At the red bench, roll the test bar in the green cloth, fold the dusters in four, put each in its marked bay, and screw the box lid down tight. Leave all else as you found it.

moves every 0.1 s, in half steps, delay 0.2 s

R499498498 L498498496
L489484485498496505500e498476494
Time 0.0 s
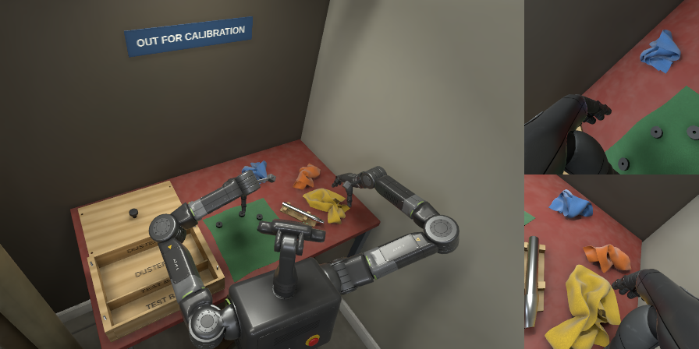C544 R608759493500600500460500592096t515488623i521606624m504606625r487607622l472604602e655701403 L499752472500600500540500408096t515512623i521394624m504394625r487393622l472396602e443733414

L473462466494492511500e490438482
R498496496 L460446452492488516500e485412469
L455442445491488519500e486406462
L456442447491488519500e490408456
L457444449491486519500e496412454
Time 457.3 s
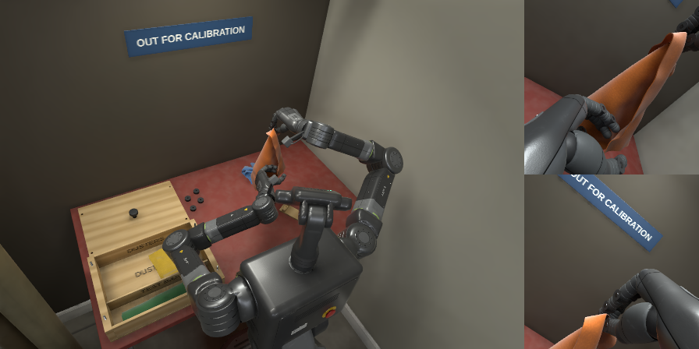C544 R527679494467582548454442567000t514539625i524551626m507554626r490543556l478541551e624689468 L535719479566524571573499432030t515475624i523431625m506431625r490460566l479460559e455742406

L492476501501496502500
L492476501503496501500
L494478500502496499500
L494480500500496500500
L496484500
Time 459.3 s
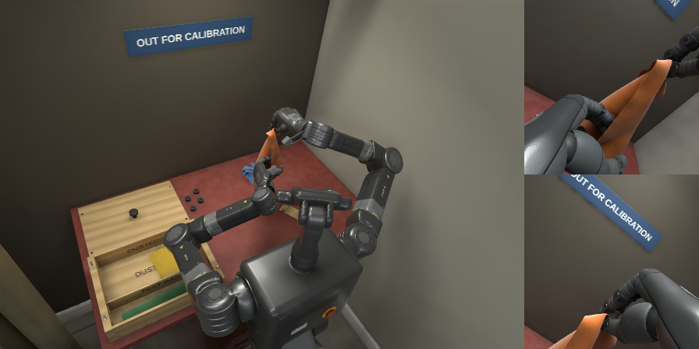C544 R527679494467582548454442567000t514539625i524551626m507554626r490543556l478541551e623689468 L532711481563524574576500435030t515475624i523431625m506431625r490460566l479460559e456738408

hold
hold
hold
hold
hold
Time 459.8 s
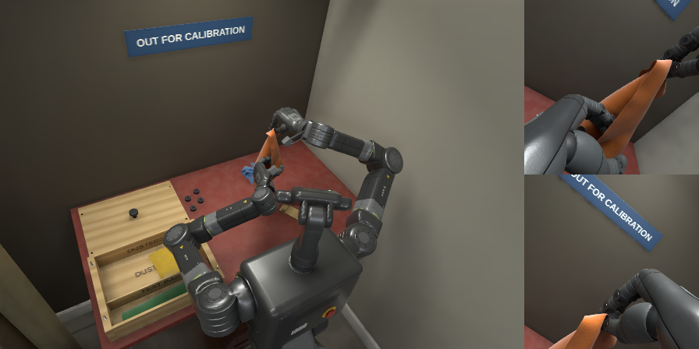C544 R527679494467582548454442567000t514539625i524551626m507554626r490543556l478541551e623689468 L532711481563524574576500435030t515475624i523431625m506431625r490460566l479460559e456738408

hold
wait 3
L498502496e497496499
L498508496
L498512496
L498516496
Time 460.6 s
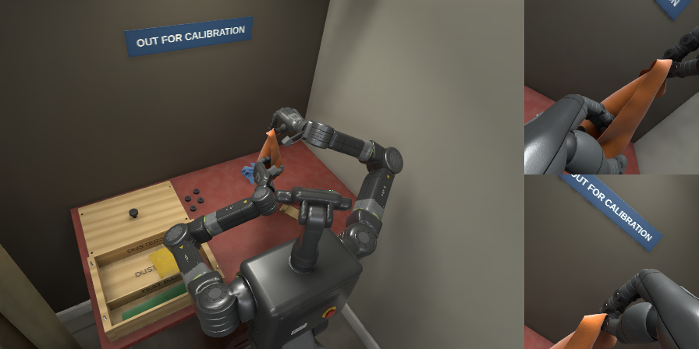C544 R527679494467582548454442567000t514539625i524551626m507554626r490543556l478541551e623689468 L532711481563524574576500435030t515475624i523431625m506431625r490460566l479460559e455738408

L498518496
L498518496
L498518496
L498518496
L498518496e498508494
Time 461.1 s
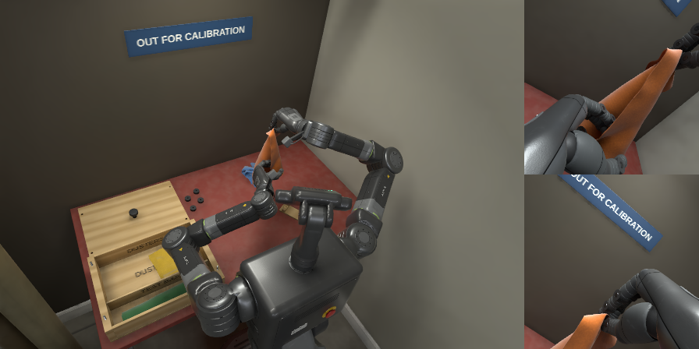C544 R527679494467582548454442567000t514539625i524551626m507554626r490543556l478541551e624689468 L532715480563524574576500435030t515475624i523431625m506431625r490460566l479460559e455740407

L498516496e496506495
L498514496e498506494
L498510496e500506496
L498506496e499504498
hold
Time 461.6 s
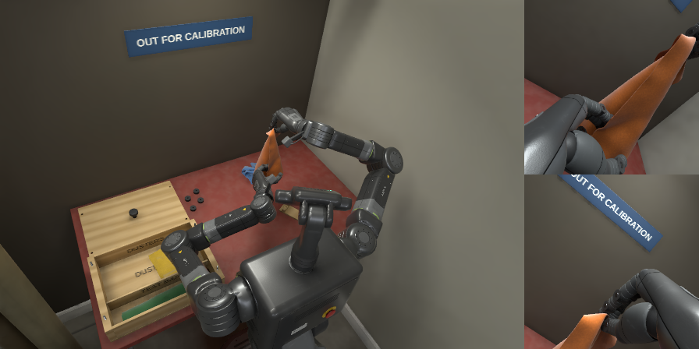C544 R527679494467582548454442567000t514539625i524551626m507554626r490543556l478541551e624689468 L532720480563524574576500435030t515475624i523431625m506431625r490460566l479460559e454743405

hold
hold
hold
hold
hold
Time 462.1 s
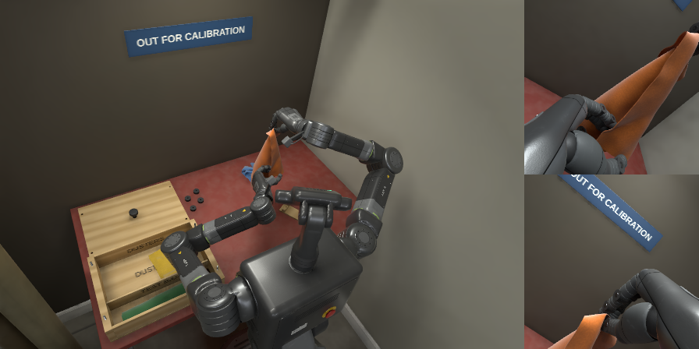C544 R527679494467582548454442567000t514539625i524551626m507554626r490543556l478541551e624689468 L532721480563524574576500435030t515475624i523431625m506431625r490460566l479460559e454743405

hold
hold
hold
hold
hold
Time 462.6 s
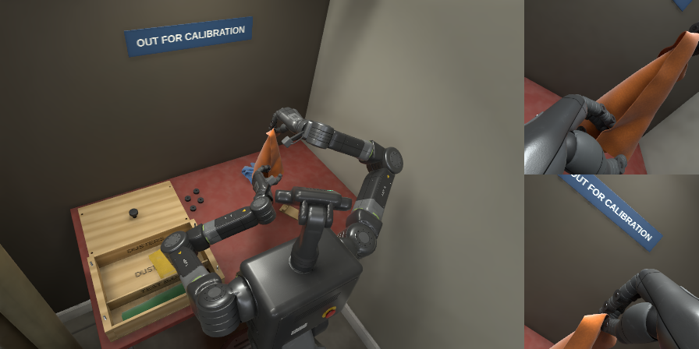C544 R527679494467582548454442567000t514539625i524551626m507554626r490543556l478541551e624689468 L532721480563524574576500435030t515475624i523431625m506431625r490460566l479460559e454743405

hold
hold
hold
hold
hold
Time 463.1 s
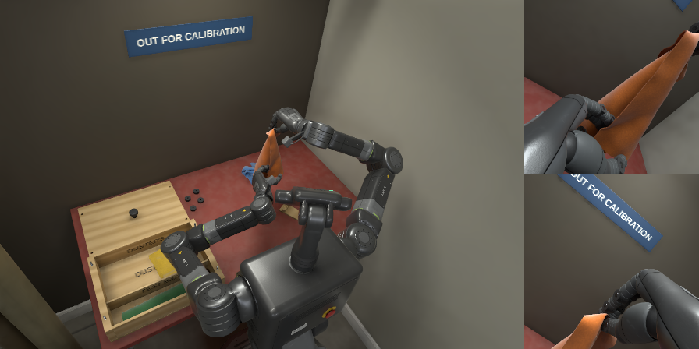C544 R527679494467582548454442567000t514539625i524551626m507554626r490543556l478541551e624689468 L532721480563524574576500435030t515475624i523431625m506431625r490460566l479460559e454743405

hold
hold
hold
hold
hold
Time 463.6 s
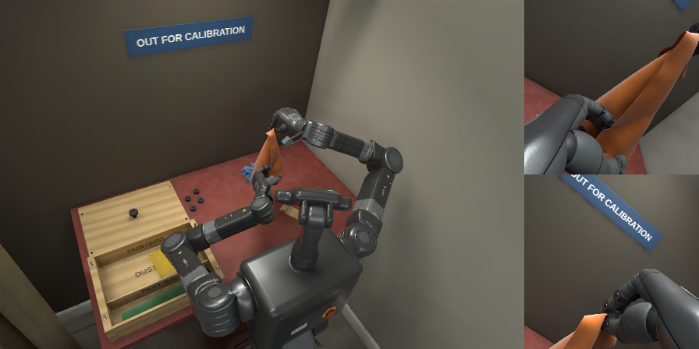C544 R527679494467582548454442567000t514539625i524551626m507554626r490543556l478541551e624689468 L532721480563524574576500435030t515475624i523431625m506431625r490460566l479460559e454743405

hold
L497498499t500499500m500501500
L496498500t500495500i500504500m500505500
L496498500
L496498500t500496500m500505500
L496496500t500496500i500504500m500505500
L496496500m500505500
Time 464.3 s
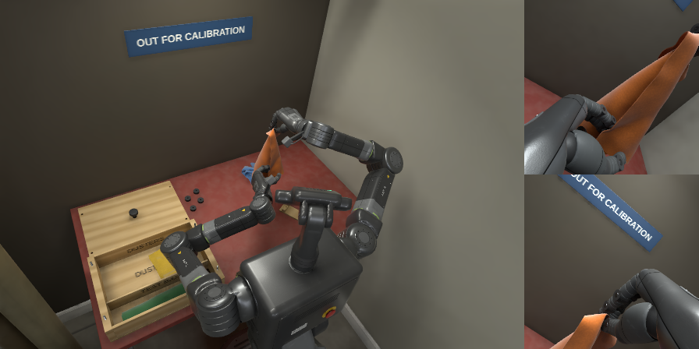C544 R527679494467582548454442567000t514539625i524551626m507554626r490543556l478541551e624689468 L531721481563524574576500435021t515471624i523434625m506435625r490460566l479460559e454743404

Lt500497500i500504500m500505500
Lt500497500i500504500m500505500
Lt500496500i500504500m500505500
Lt500496500i500504500m500505500
Lt500496500i500504500m500505500
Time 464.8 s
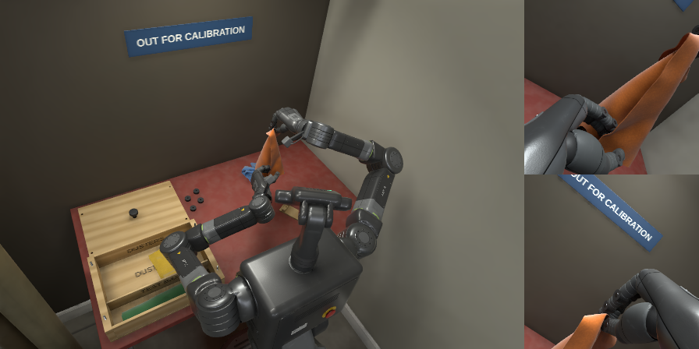C544 R527679494467582548454442567000t514539625i524551626m507554626r490543556l478541551e624689468 L531721481563524574576500435010t515467624i523440625m506443625r490460566l479460559e453743404

Lt500496500i500504500m500505500
Lt500496500i500504500m500505500
Lt500496500i500505500m500505500
Lt500495500i500505500
Lt500493500i500505500
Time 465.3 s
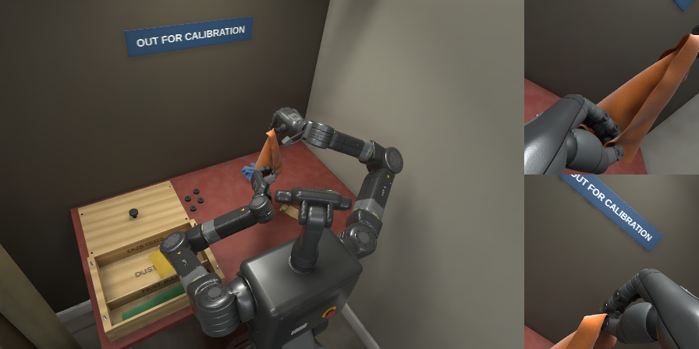C544 R527679494467582548454442567000t514539625i524551626m507554626r490543556l478541551e624689468 L531721481563524574576500435000t515462625i523445625m507449626r490460566l479460559e453743404

Lt499492499i500505499
Lt500493498i499503499m499506497
Lt500487495i498506497m499509495r500500498l500500499
Lt501482493i497508497m498511494r500500497l500500497
Lt501481493i498508497
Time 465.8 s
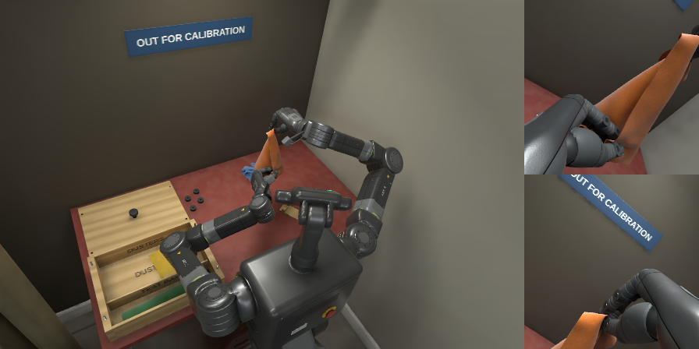C544 R527679494467582548454442567000t514539625i524551626m507554626r490543556l478541551e624689468 L531721481563524574576500435000t516461626i524449626m507450627r490460566l479460559e453743404

Lr500500497l501500498
Lr500500497l501499498
Ll501499498
Lr500500497l500500498
Ll500500498
Lr500499497l500500498
